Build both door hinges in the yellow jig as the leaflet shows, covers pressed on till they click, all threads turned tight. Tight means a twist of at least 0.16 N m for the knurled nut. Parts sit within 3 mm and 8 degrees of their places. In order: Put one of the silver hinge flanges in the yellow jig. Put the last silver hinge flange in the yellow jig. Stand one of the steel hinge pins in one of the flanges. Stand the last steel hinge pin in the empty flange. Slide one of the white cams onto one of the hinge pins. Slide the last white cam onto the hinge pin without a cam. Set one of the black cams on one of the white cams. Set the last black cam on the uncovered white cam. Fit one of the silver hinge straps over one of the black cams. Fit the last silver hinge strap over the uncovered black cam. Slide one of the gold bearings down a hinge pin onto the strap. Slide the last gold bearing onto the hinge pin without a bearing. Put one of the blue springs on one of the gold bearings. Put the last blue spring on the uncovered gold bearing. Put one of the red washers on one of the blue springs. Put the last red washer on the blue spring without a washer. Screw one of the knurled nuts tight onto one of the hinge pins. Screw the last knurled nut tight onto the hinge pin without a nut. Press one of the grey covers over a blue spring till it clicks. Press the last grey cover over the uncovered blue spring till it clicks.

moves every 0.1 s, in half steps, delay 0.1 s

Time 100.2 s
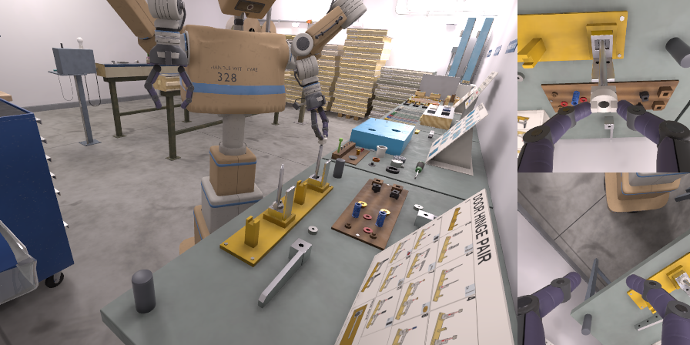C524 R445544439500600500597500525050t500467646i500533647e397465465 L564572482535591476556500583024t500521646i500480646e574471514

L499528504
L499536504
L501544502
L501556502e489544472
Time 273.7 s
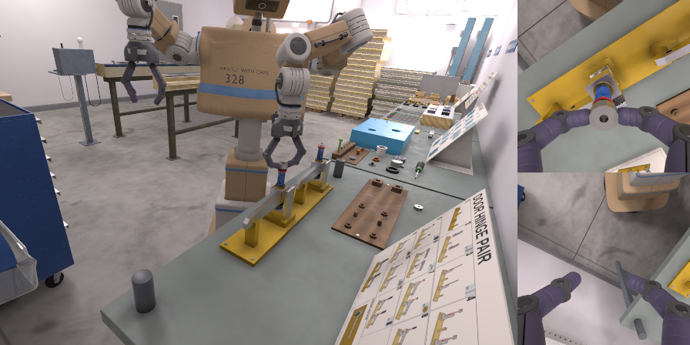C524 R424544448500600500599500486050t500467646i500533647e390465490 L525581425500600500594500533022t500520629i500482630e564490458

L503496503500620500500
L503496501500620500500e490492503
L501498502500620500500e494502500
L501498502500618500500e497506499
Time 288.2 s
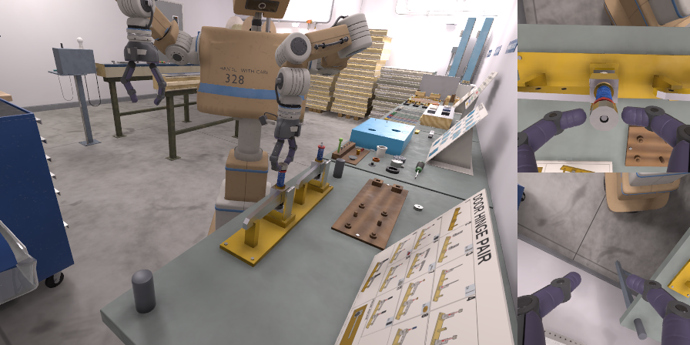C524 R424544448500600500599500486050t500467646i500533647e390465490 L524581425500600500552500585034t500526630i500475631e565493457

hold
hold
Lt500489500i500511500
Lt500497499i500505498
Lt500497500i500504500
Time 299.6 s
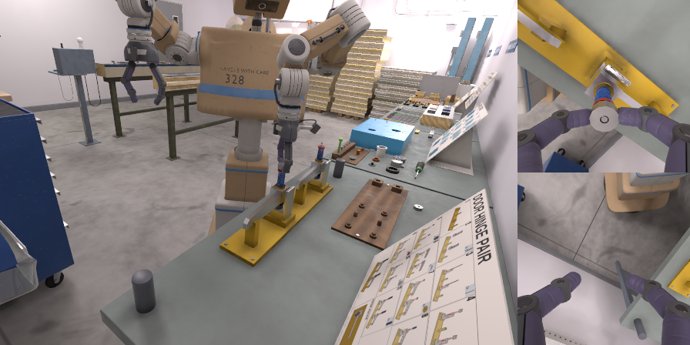C524 R424544447500600500599500486050t500467646i500533647e390465490 L524582425500600500507500400021t500520629i500482630e561486460

L503496503501532502500
L503496503501530502500
L503496503500530500500
L501496502500532500500
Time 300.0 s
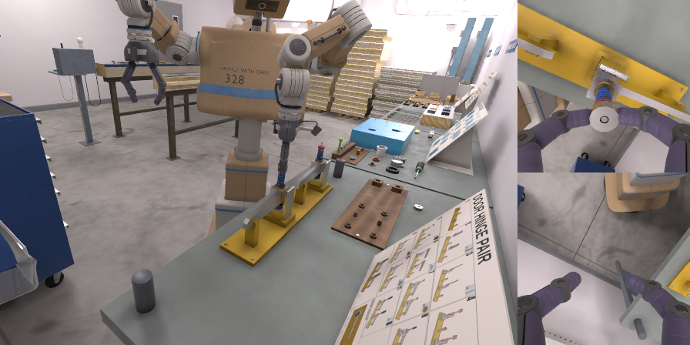C524 R424544447500600500599500486050t500467646i500533647e390465490 L525581425500600500485500401021t500520629i500482630e562486460

L501496502500532500500e497508497
L501496504500530500500
L503496503500530500500
L503496503500532500500
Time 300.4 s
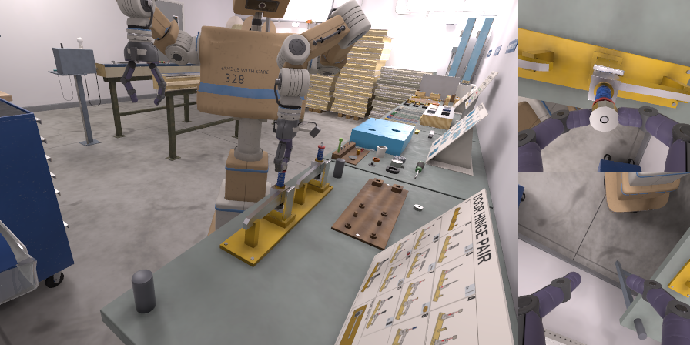C524 R424544447500600500599500486050t500467646i500533647e390465490 L524581425500600500463500407021t500520629i500482630e562486460

L501496504500532500500
L501496504500532500500e499508498
L503496503498530501500
L503496503500530500500
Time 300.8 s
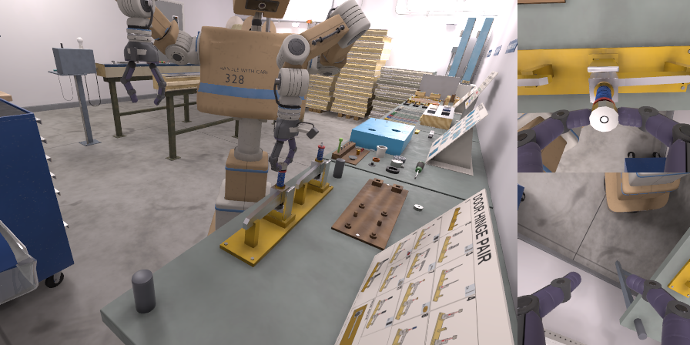C524 R424544448500600500599500486050t500467646i500533647e390465490 L524581425500600500442500418021t500520629i500482630e561486460

L503496501500530500500
L501496502500532500500
L503496503500532500500e501508497
L503496503501530502500
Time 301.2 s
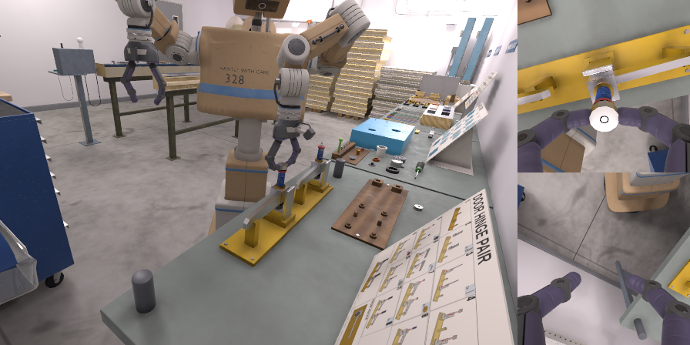C524 R424544448500600500599500486050t500467646i500533647e390465490 L524581425500600500425500433021t500520629i500482630e561485460

L503496503501530502500
L501496504500530500500
L501496504500530500500
L501496502498524501500
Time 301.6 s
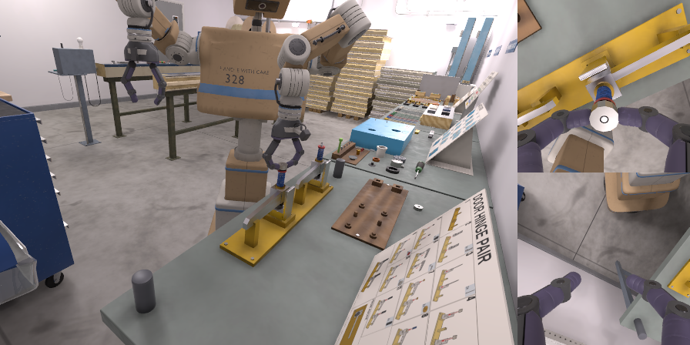C524 R424544447500600500599500486050t500467646i500533647e390465490 L524581425500600500413500451022t500520629i500482630e561486460

L501496502498516501500e499508496
L501496504500512500500
L503498503500500500500
hold
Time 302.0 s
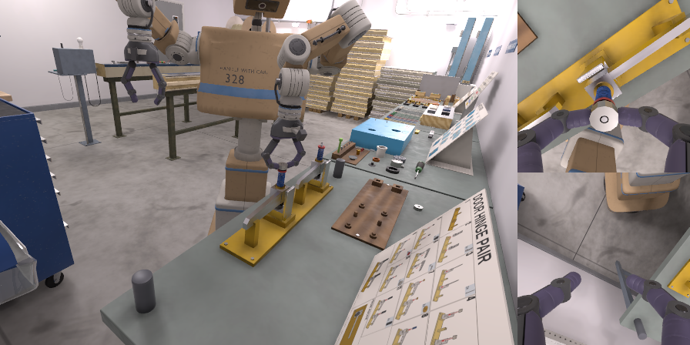C524 R424544447500600500599500486050t500467646i500533647e390465490 L524581425500600500408500461022t500520629i500482630e562486460

hold
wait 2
L501498502500504500500
L501498502500508500500
L501496502500510500500
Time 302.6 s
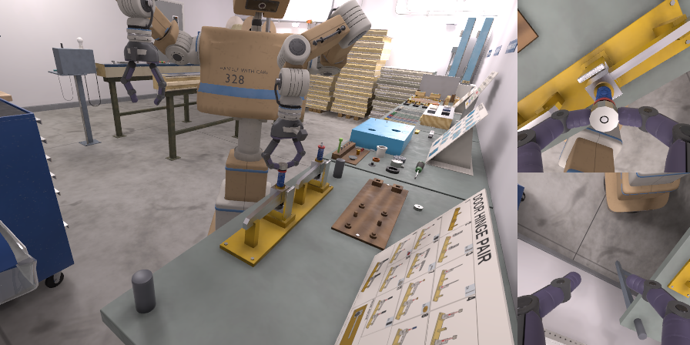C524 R424544448500600500599500486050t500467646i500533647e390465490 L524581425500600500409500459022t500520629i500482630e562486460

L501496504500510500500e501508497
L503498503500500500500e497504499
hold
hold
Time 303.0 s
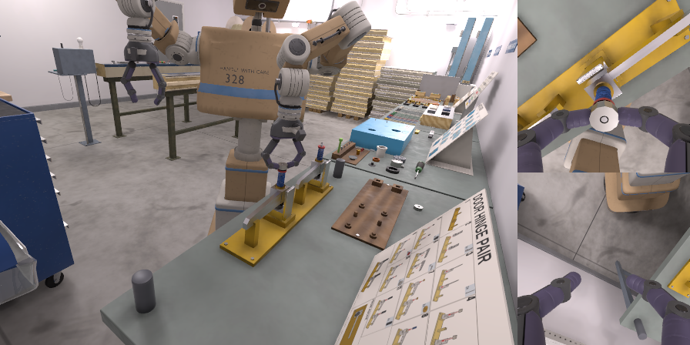C524 R424544447500600500599500486050t500467646i500533647e390465490 L524581425500600500407500462022t500520629i500482630e562486460

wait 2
Lt500489495i500518490
Lt500495498i500508497
Lt500501500i500500501
L501498502t500503500i500498500
Lt500505501i500496500
Lt500507500i500492500
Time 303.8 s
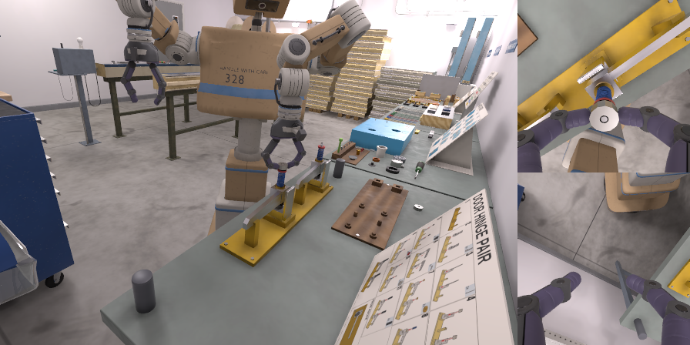C524 R424544448500600500599500486050t500467646i500533647e390465490 L524581425500600500408500461025t500522630i500480631e561486460

Li500492499
Lt500503500i500495500
hold
hold
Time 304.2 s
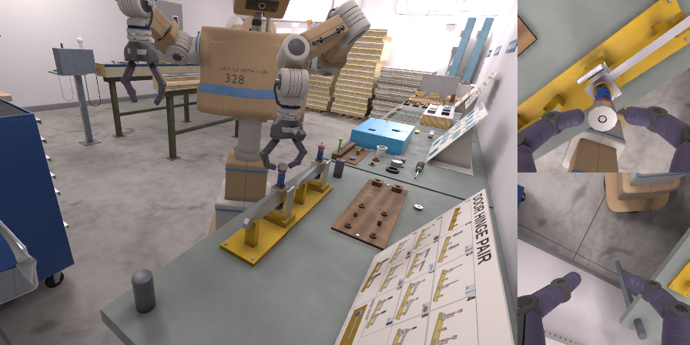C524 R424544447500600500599500486050t500467646i500533647e390465490 L524582425500600500408500462039t500528630i500473630e561486460

L503496503t500499500i500501500
L503486503
L503470503
L503454503
L503446503
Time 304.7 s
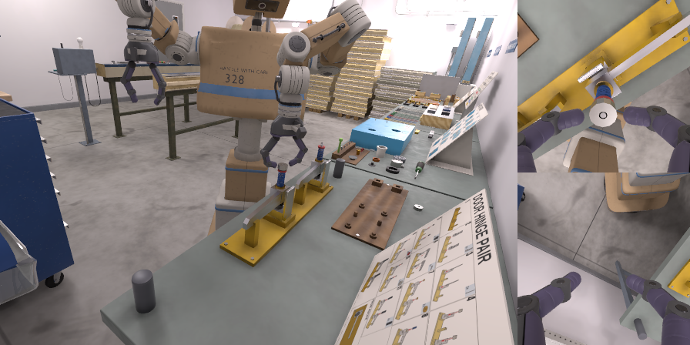C524 R424544447500600500599500486050t500467646i500533647e390465490 L524579425500600500408500462038t500527630i500473630e562484461

L506448505500498500500
L510458505500496500500
L524476509500488500500
L542492512500480500500
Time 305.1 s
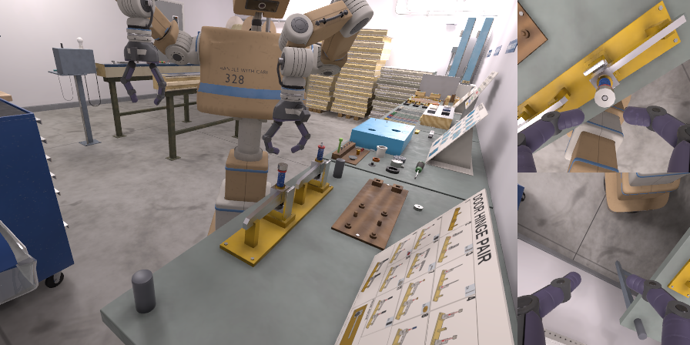C524 R424544448500600500599500486050t500467646i500533647e390465490 L525569425500600500408500461038t500527630i500473630e563478463

L560508517500466500500
L576518520500454500500
L589526524500438500500
L601532527502424499500
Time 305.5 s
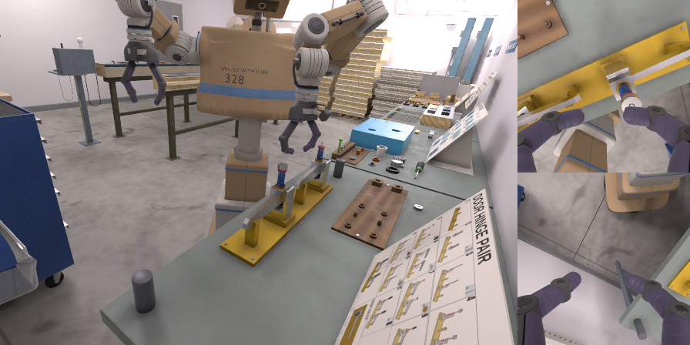C524 R424544447500600500599500486050t500467646i500533647e390465490 L537570428500600499420500440038t500527630i500473630e575478463

L606536529502412499500
L599536527500410500500e583528516
L595534527500408500500
L592532525500408500500
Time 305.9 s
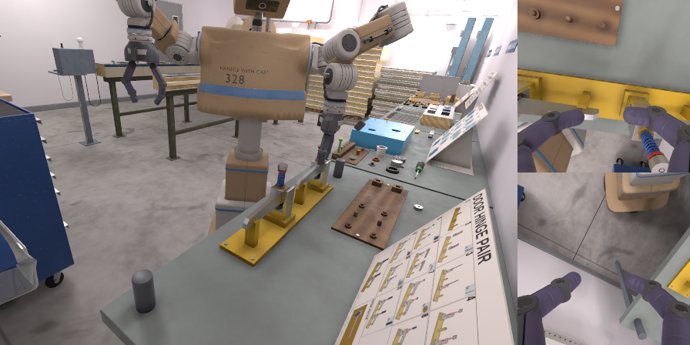C524 R424544447500600500599500486050t500467646i500533647e390465490 L557578433500600500467500406038t500527630i500473630e595484465

L588532525502408499500
L585532523502410499500
L583530524499408498500
L581528523499410498500e551524534
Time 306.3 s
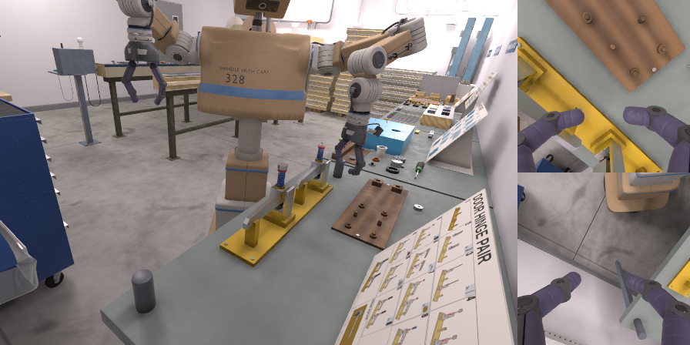C524 R424544448500600500599500486050t500467646i500533647e390465490 L578586438499600500541500409038t500527630i500473630e614493474

L581528523499408498500
L581528523500408500500
L579530523500410500500
L581530523502412499500
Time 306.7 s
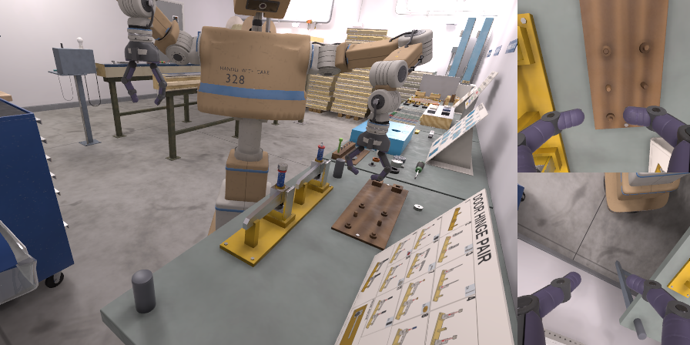C524 R424544448500600500599500486050t500467646i500533647e390465490 L593592442499600500585500447038t500527630i500473630e622497480

L583530522501410497500
L584530521499408498500
L585530523499410498500
L588530525499412498500
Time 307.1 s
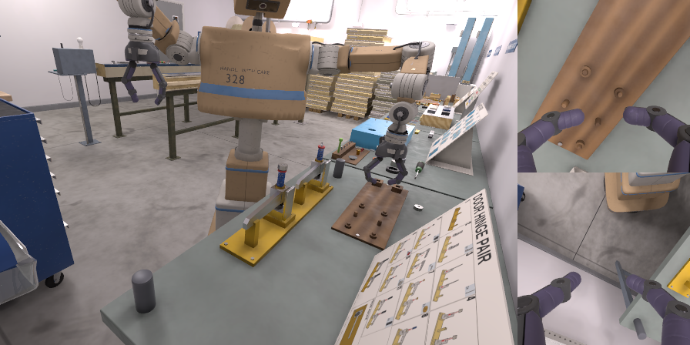C524 R424544447500600500599500486050t500467646i500533647e390465490 L611599446499600500599501511038t500527630i500473630e631504489

L595534527499410498500
L597536528500410500500
L601536529500414500500
L598534525499424498500
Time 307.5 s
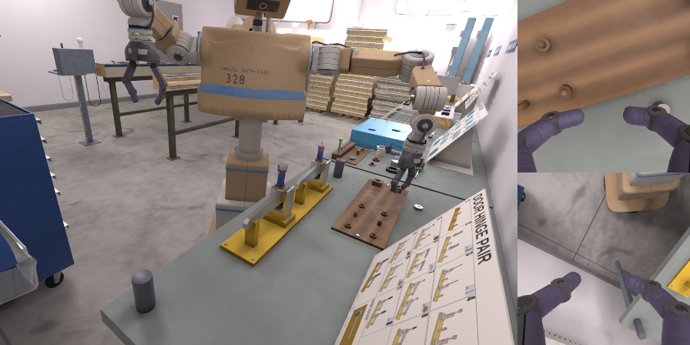C524 R424544448500600500599500486050t500467646i500533647e390465490 L631607451499600500572500569038t500527630i500473630e635510497

L584530521499440496500
L569524520499454498500
L551516515499472498500
L535510512499488498500
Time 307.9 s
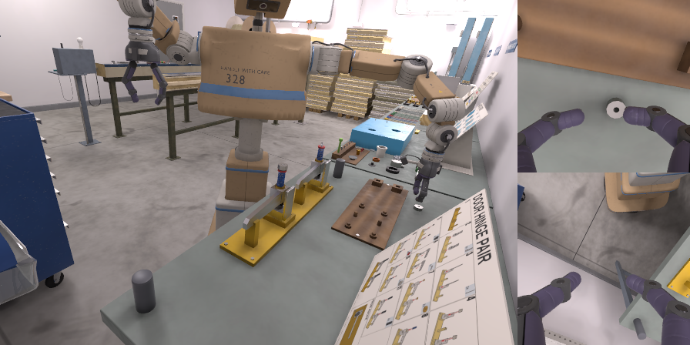C524 R425544448500600500599500486050t500467646i500533647e390465490 L650614455499600500534500594038t500527630i500473630e636514499

L519504508
hold
hold
hold
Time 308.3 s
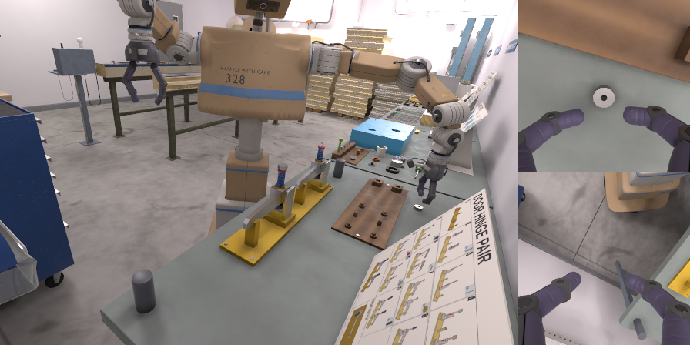C524 R424544448500600500599500486050t500467646i500533647e390465490 L655616457500600500528500596038t500527630i500473630e636516499

hold
hold
L494496502
L492496501
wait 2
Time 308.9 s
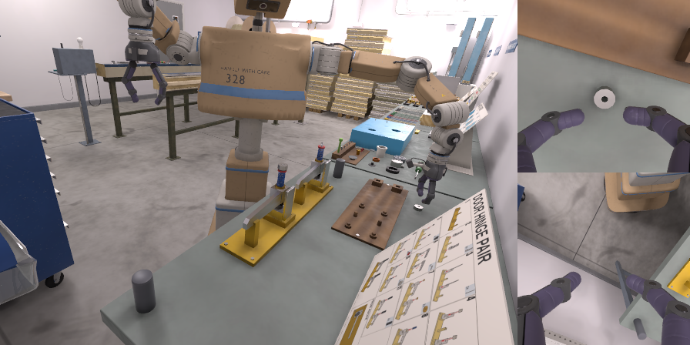C524 R425544448500600500599500486050t500467646i500533647e390465490 L654616456500600500528500596038t500527630i500473630e636516499

hold
L499508504
L499520504
L499526504497498499500
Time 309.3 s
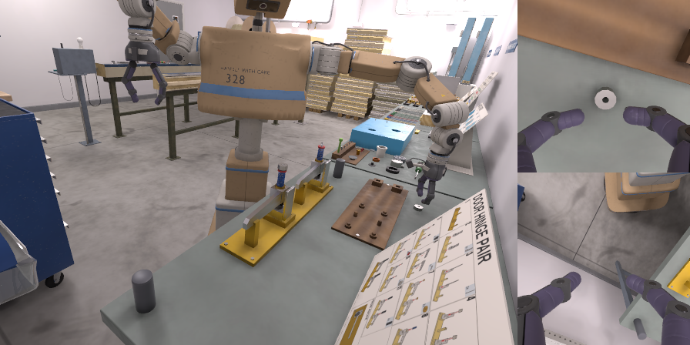C524 R424544448500600500599500486050t500467646i500533647e390465490 L654616456500600500528500596038t500527630i500473630e636516499

L499528504
L499526504
L499520503
L498514501
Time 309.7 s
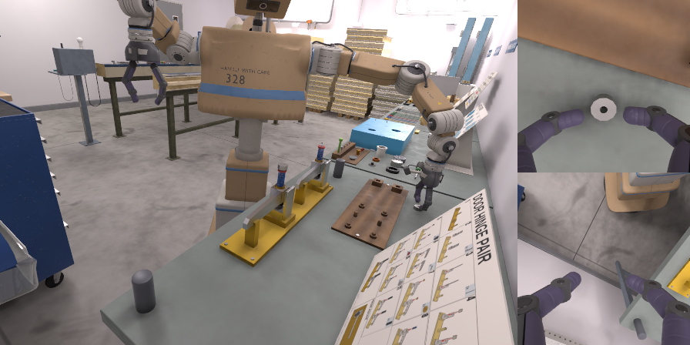C524 R425544448500600500599500486050t500467646i500533647e390465490 L654624457500600499528501596038t500527630i500473630e635520497

L499508503
L498502501
hold
hold
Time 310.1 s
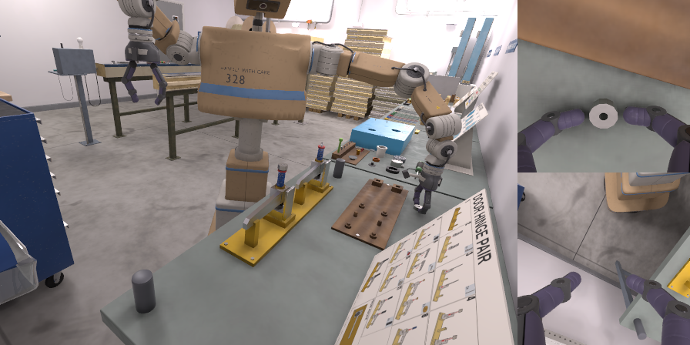C524 R424544448500600500599500486050t500467646i500533647e390465490 L655626457500600499528501596038t500527630i500473630e634521496

hold
Lt500488500i500512500
hold
Li500511500
Lt500505499i500500499
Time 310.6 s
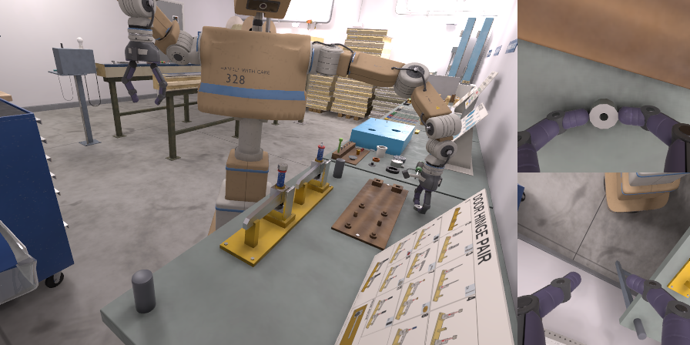C524 R424544448500600500599500486050t500467646i500533647e390465490 L654626457500600499528501596024t500520631i500479631e634521496

Lt500503498i500503497
Lt500500497i500506495
L499490503i500505497
L497478503t500494498i500507498
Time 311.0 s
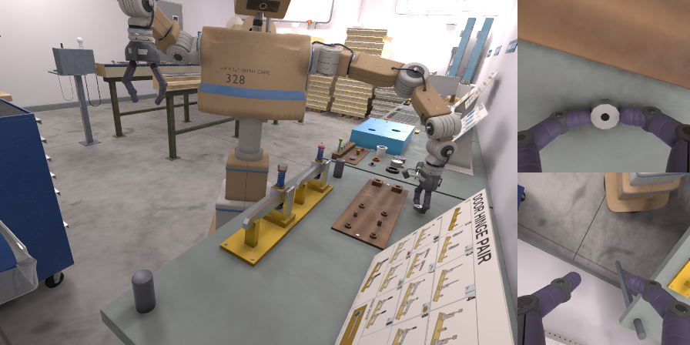C524 R425544447500600500599500486050t500467646i500533647e390465490 L654626457500600499528501596025t500523629i500481630e634521496

L497466503
L499456503
L490454501t500495499i500507498
L475454500i500508497
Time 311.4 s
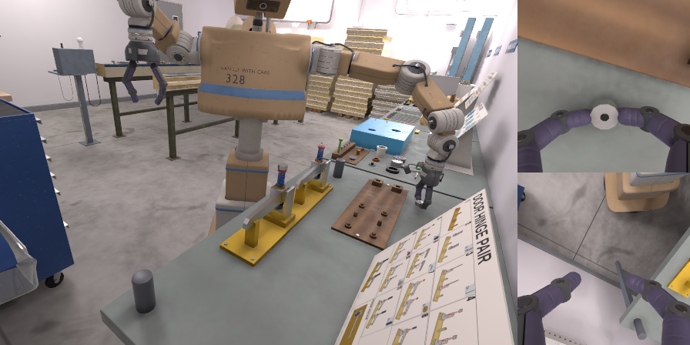C524 R424544448500600500599500486050t500467646i500533647e390465490 L654620457500600499528501596023t500521629i500481630e636518499

L454458500502502499500
L432458498t500495498
L411456497500504500500
L392452497501506502500
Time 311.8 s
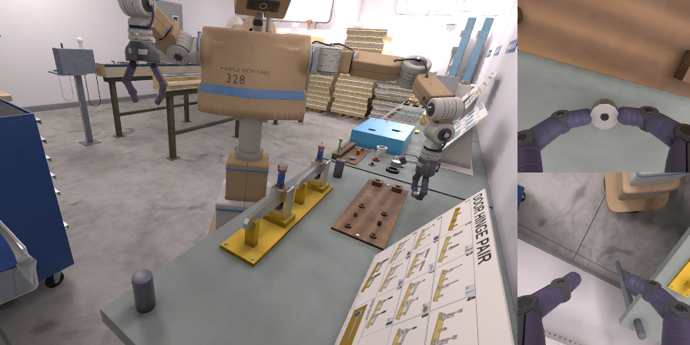C524 R425544448500600500599500486050t500467646i500533647e390465490 L646612456501600499529500596023t500521630i500481630e638514503

L381450496503506501500
L374448494503506501500e490478468
L372450494501506502500
L372450494501508502500
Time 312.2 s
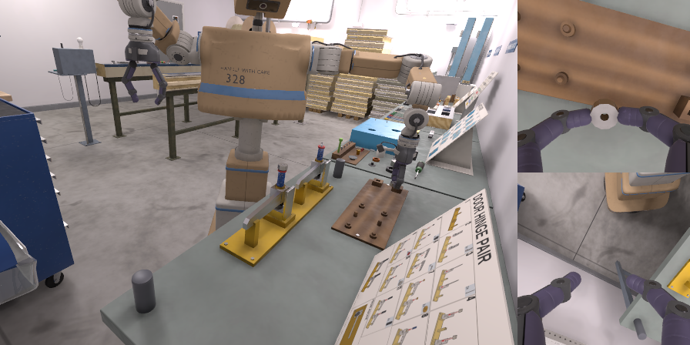C524 R424544448500600500599500486050t500467646i500533647e390465490 L622602455501600499533501595023t500521630i500481630e637511502

L368450496503508501500e463462430
L372452494503508501500e447446418
L372450494503508501500e436442418
L370450495503508501500e426442419
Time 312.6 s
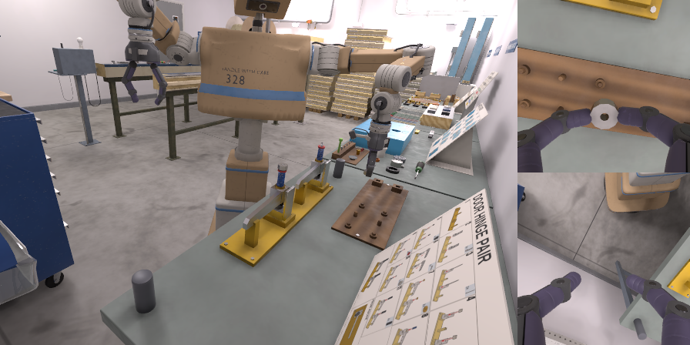C524 R424544448500600500599500486050t500467646i500533647e390465490 L596592453501600499538501593023t500521630i500481630e630503489

L369450498503508501500e414446422
L369450498503508501500e408452429
L371452497501506502500e403450440
L381456496501506502500e399448454
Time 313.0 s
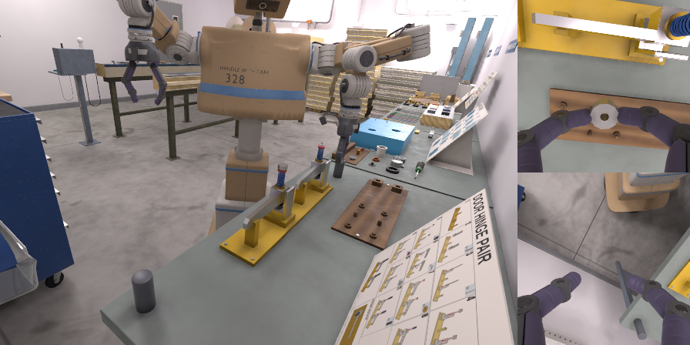C524 R424544448500600500599500486050t500467646i500533647e390465490 L570582452501600499543500590023t500521630i500481630e613492473

L396460497e409458466
L413464496e425474476
L432472498501502502500e443482485
L454480500
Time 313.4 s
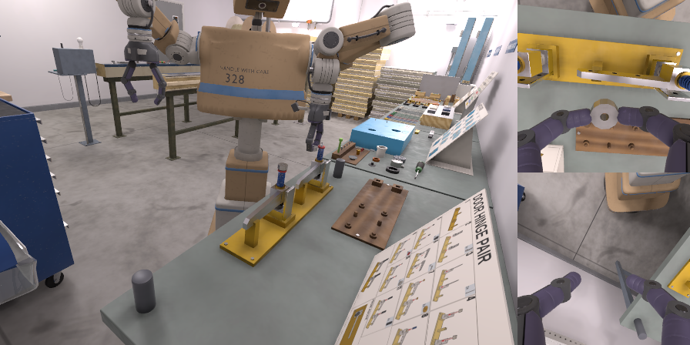C524 R424544448500600500599500486050t500467646i500533647e390465490 L548574451501600500546500589023t500521630i500481630e594483466

L471486501501502502500
hold
hold
hold
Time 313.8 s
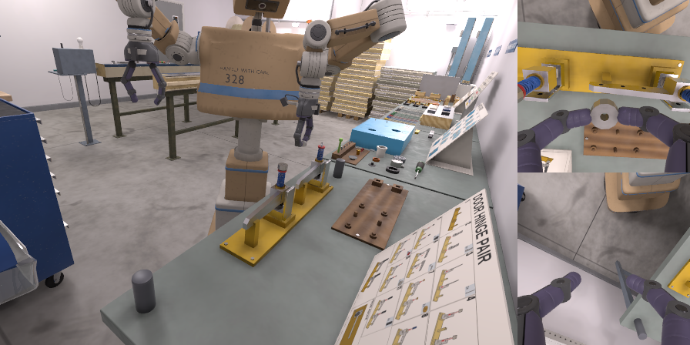C524 R424544448500600500599500486050t500467646i500533647e390465490 L541572451501600500547499588023t500521630i500481630e588481464

hold
hold
L503498503
L505500503
hold
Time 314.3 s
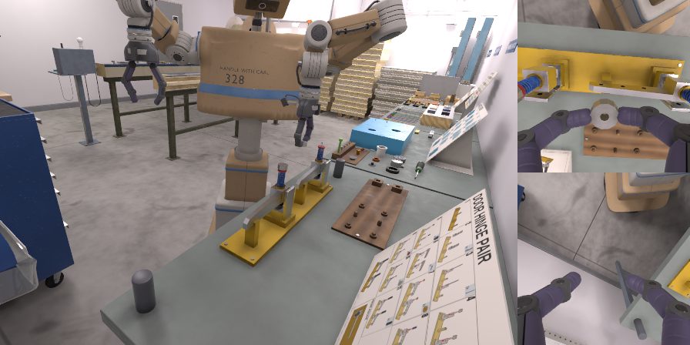C524 R424544448500600500599500486050t500467646i500533647e390465490 L541572451501600500547500588023t500521630i500481630e588481464

hold
hold
B500499503
B502497513
B505494528
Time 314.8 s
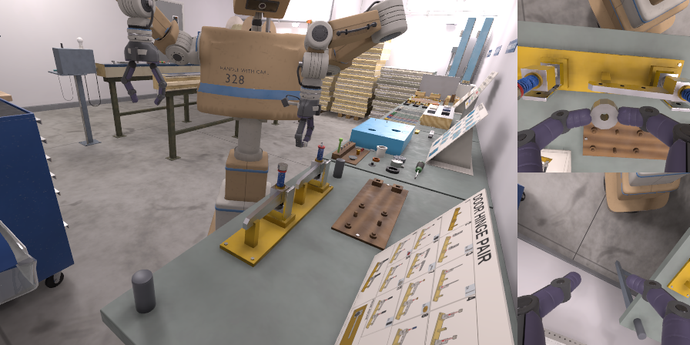C524 R424544447500600500599500487050t500467646i500533647e390465490 L542572451501600500546500589023t500521630i500481630e589482465

B507491544
B510488558
B511486567
B512485571
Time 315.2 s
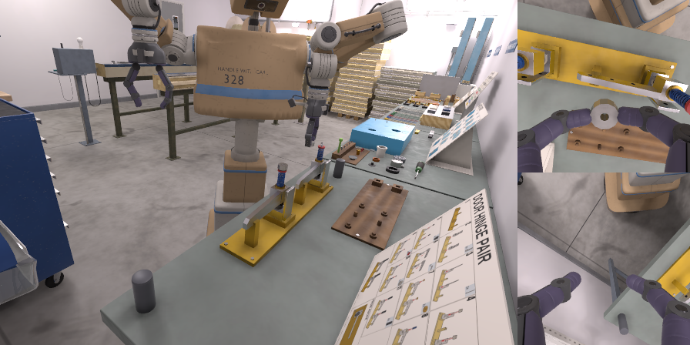C524 R433544434500600500600500500050t500467646i500533647e393465474 L549572454500600500533500594023t500521630i500481630e593482473

B512486569
B511487564
B509489552
B506492539
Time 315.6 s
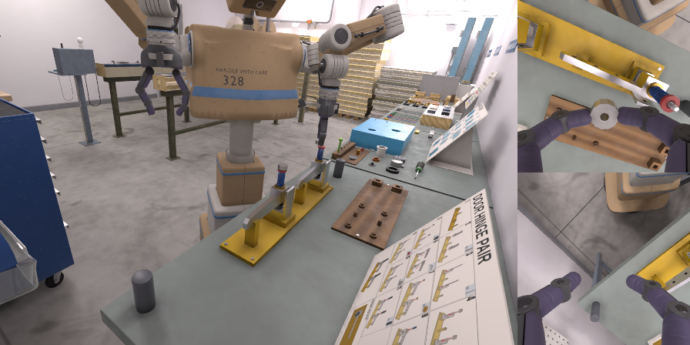C524 R448545418500600500598500520050t500467646i500533647e401465450 L558572460500600500515500599023t500521630i500481630e598482488

B504495523
B502497511
B501496516
B502492531
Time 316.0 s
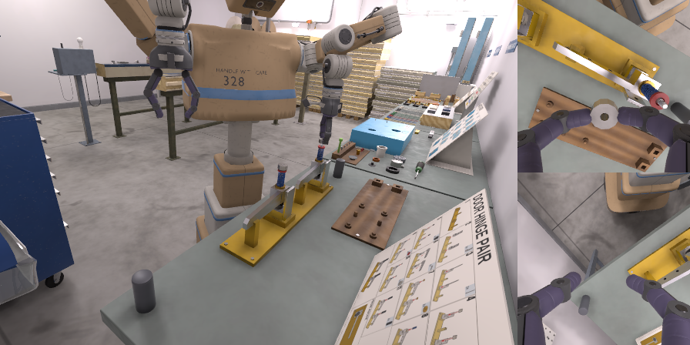C524 R454544414500600500597500526050t500467646i500533647e405465440 L560572463500600500508500600023t500521630i500481630e599481494

B503488546
B504485559
B505483566
B506482570
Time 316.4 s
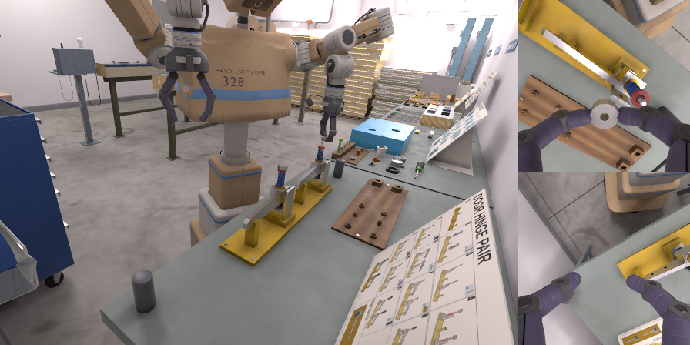C524 R466544407500600500592500540050t500467646i500533647e413465428 L564572470500600500494500600023t500521630i500481630e598482505

B506483569
B505484562
B503487550
B502491537
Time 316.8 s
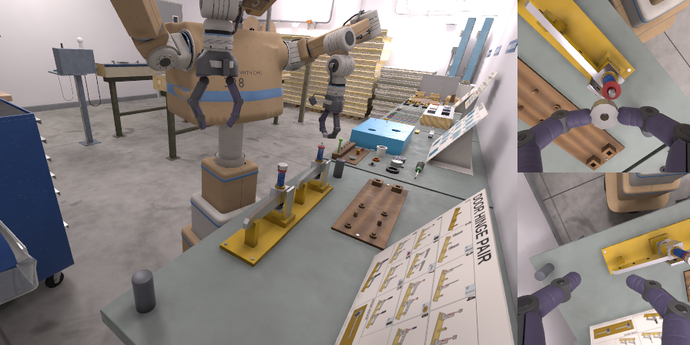C524 R483544400500600500583500556050t500467646i500533647e428465410 L567572481500600500475500597023t500521630i500481630e594482522

B502495521
hold
hold
hold
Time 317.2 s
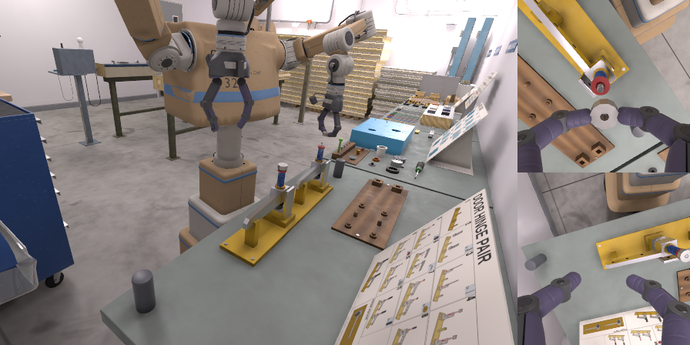C524 R488544398500600500580500560050t500467646i500533647e434465404 L568572484500600500470500595023t500521630i500481630e592481528

L497498503 B500500500
L491502499499500503500
L486508494
L485512492499500504500
